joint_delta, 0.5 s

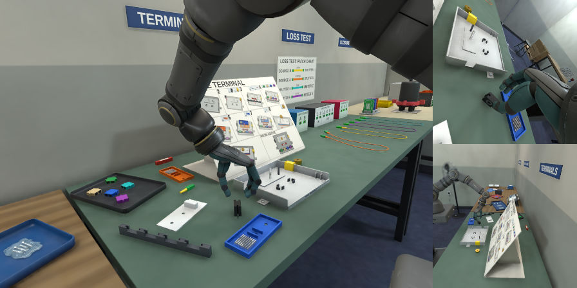R joints -14 48 -32 84 -6 77 129, 454 -144 53, 0 0 -100, -77 -64 0, 28, tips 13 19 104, 20 59 105, 6 60 105. Torso joints 472. Base. Camera 174 239 292, 63 -73 -27, -76 -65 -5

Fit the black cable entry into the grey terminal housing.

R511536507484519490519498t500502500i500498500m500498500
